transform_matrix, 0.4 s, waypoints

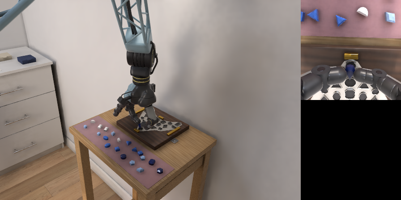R 750 82 923, 0 0 -100, 15 99 0, 10, tips 0 -19 158, 30 117 163, 0 14 160, -30 117 163. Camera 155 -405 1449, 70 53 -48, 61 -79 3
matrix: -0.988 0.153 0.003 0.750 0.153 0.988 -0.002 0.082 -0.003 -0.001 -1.000 0.923; gripper: 0.010; thumb: 0.000 -0.019 0.158; index: 0.030 0.117 0.163; middle: 0.000 0.014 0.160; ring: -0.030 0.117 0.163

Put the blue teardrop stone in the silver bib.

matrix: -0.988 0.156 0.006 0.752 0.156 0.988 -0.007 0.083 -0.007 -0.006 -1.000 0.917; gripper: 0.006; thumb: 0.000 -0.017 0.157; middle: 0.000 0.012 0.159
